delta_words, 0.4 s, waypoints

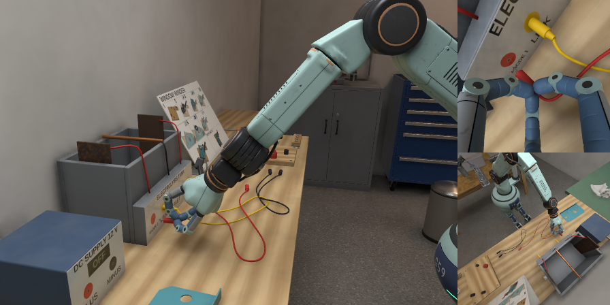R -118 420 758, -61 76 24, 77 64 -8, 3, tips 0 -9 130, 10 3 133, -9 3 133. Camera 470, 0 31 95, 100 -1 0

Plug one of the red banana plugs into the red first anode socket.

R left 5 away 3 cw 1 tipleft 1 close 3t500500500i493499496m507499496
